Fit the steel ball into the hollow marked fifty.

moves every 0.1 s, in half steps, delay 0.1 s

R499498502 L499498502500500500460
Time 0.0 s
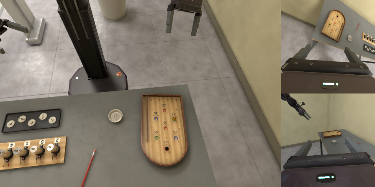C561 R393604361595512472473488404110e282540411 L541613379490574433409466475110e518497407

L487504491500504497460
L470512474498510496460
R499500502 L451520455499518494500
L434526438500526490460
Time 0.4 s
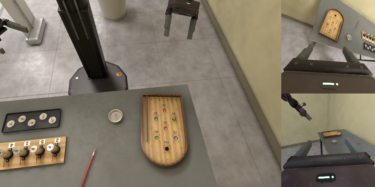C561 R393604361595512472473488404110e282540411 L534615373487574433407468483083e517497404

L424528431498528489460
L422528430498528489460
L423528433498528489465
L424528431498528489500
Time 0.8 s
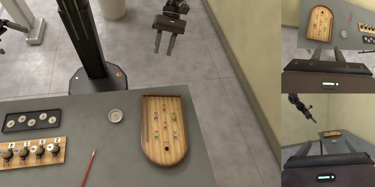C561 R393604360595512472473488404110e282540411 L519622359480574436403476502033e513499397

L425530432498528489500e476518458
L428532432498528489500e458526441
L431530434498526489500e406542404
L432532437497526490500e371560391
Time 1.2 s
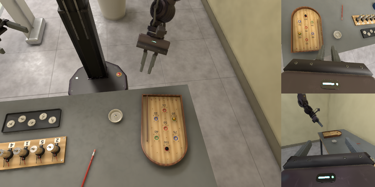C561 R393604361595512472473488404110e282540411 L501630341473576441404485525020e499506380

L429536437497526490500e369570412
L429542437497528490500e380570437
L431548439497528490500e398570457
L436556442497528490500e415570471
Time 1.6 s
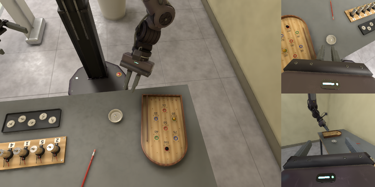C561 R392604360595511472473488404110e282540411 L487638328467577446410492543020e478518366

L445558449497526490500e439566482
L458560458499522492500e464558489
L474552471499518492500e476552493
L486540485499512494500e482548494
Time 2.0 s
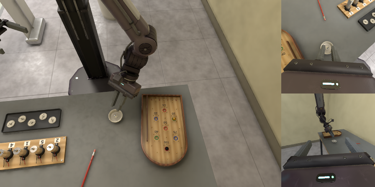C561 R392604361595512472473488404110e282540411 L475652317462579452420498560020e464532362

L495524494500506497500
L500510500498504499500
hold
hold
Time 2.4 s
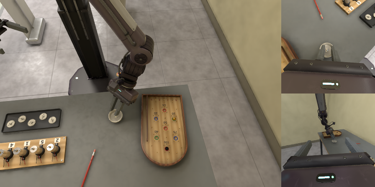C561 R392604361595511472473488404110e282540411 L474657315461579453423500564020e462539361

hold
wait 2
L504498505
hold
hold
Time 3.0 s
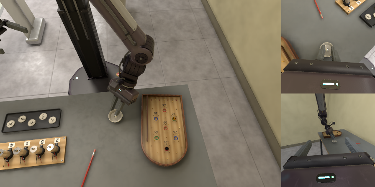C561 R392604360595511472473488404110e282540411 L474657316461579453423500564020e462539361

hold
L500512497
L497526493e496530499
L499530494e488540499
L500528497
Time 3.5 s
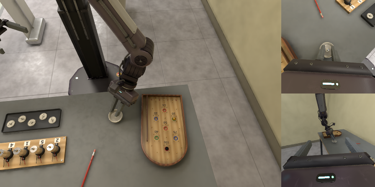C561 R392604361595511472473488404110e282540411 L474659315461579453423500564020e462542361

L500522500
L502518501
L502512501
L500506503
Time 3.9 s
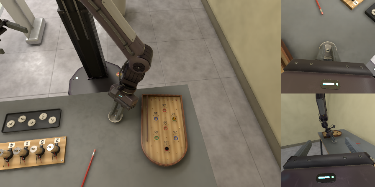C561 R392604360595511472473488404110e282540411 L473665314461579453423500564020e461548361

hold
hold
L502500501500500500480
hold
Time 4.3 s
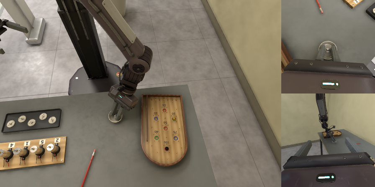C561 R392604361595511472473488404110e282540411 L473666314461579453423500564020e461548361

hold
hold
hold
hold
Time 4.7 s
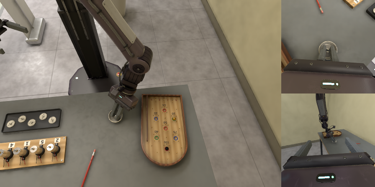C561 R392604361595511472473488404110e282540411 L473666314461579453423500564013e461548361

hold
hold
L500482503
L505464503500498500500
L522450501497488500500
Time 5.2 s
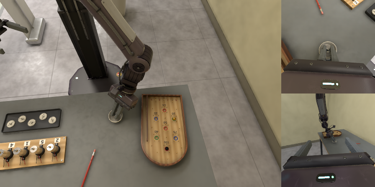C561 R392604360595511472473488404110e282540411 L473664314461579453423500563012e461547361

L543444498497478500500
L573450493496470502500
L599462492496466502500
L612476491496464502500e537502497
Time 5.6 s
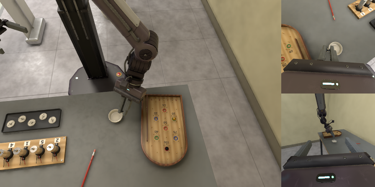C561 R392604361595511472473488404110e282540411 L485653313470578445412501548012e461539361

L614488488496464502500e526520499
L611500485496464502500e526532499
L608506486494464501500e524538497
L595512487496468499500e513544502
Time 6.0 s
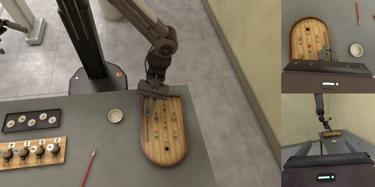C561 R392604360595512472473488404110e282540411 L514651309488576436402500519012e470544360

L576518486497474500500e517536500
L554520487497480500500e513532502
L533516492498486499500e500528503
L513508495498494499500e496520502
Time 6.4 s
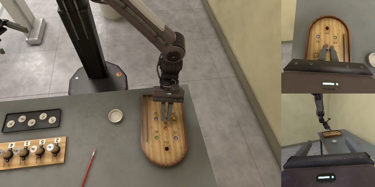C561 R393604361595512472473488404110e282540411 L526655306497575433400500504012e473550361

hold
hold
hold
L500500503
hold
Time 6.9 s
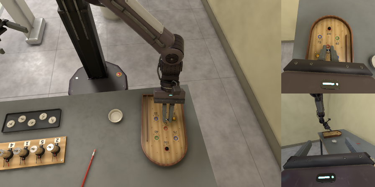C561 R392604361595512472473488404110e282540411 L527656306499574433400500502012e472552361

hold
L498500503
hold
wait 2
L500504486
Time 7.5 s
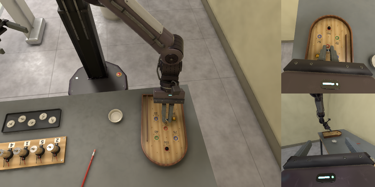C561 R392604361595511472473488404110e282540411 L526656306499574433400500502012e472552361

L501510471
L503518475e505524503
L502524484e499532504
L499522494e499528504
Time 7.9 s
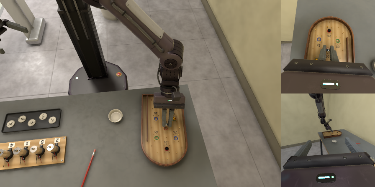C561 R392604360595512472473488404110e282540411 L527659301498574433400500502012e473555361

L500516500
L500510503
L500506503
hold
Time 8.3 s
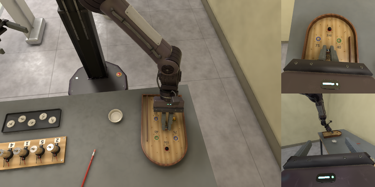C561 R392604361595512472473488404110e282540411 L527663300499574433400500502012e473559362

L500500503
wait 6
L500498503500500500510
hold
hold
hold
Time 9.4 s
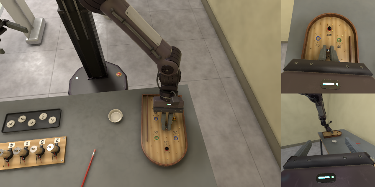C561 R392604361595512472473488404110e282540411 L526663300499574433400500502012e473559362

hold
hold
L500488500
L500472500
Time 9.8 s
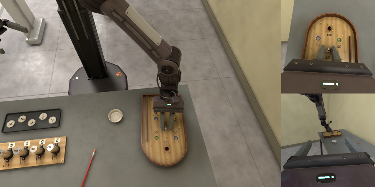C561 R392604361595512472473488404110e282540411 L526663300499574433400500502022e473559362

L499456504500500500538
L500444510
L501436520
L501432530
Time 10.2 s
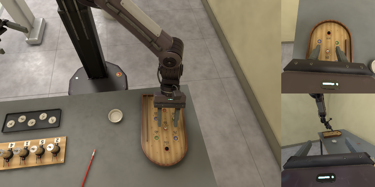C561 R392604360595511472473488404110e282540411 L526653301499574433400500502058e470554361

L503434541
L503438551e488466499
L501450550
L501464540
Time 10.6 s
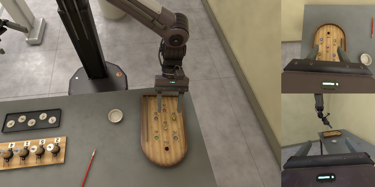C561 R392604361595511472473488404110e282540411 L527639311499574433400500502060e465546360

L501480526
L502492511
hold
hold
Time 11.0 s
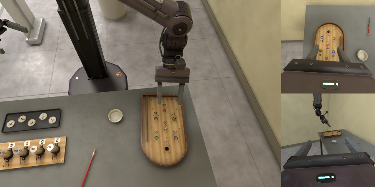C561 R392604361595511472473488404110e282540411 L527635315499574433400500502060e464543361

hold
hold
hold
hold
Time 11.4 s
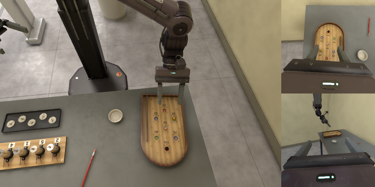C561 R392604361595511472473488404110e282540411 L527635315498574433400500502060e464543361

hold
hold
hold
hold
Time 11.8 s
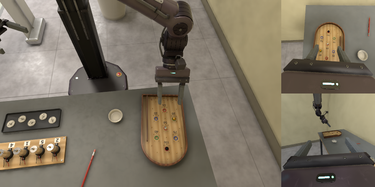C561 R392604361595512472473488404110e282540411 L527635315498574433400500502060e464543361

done
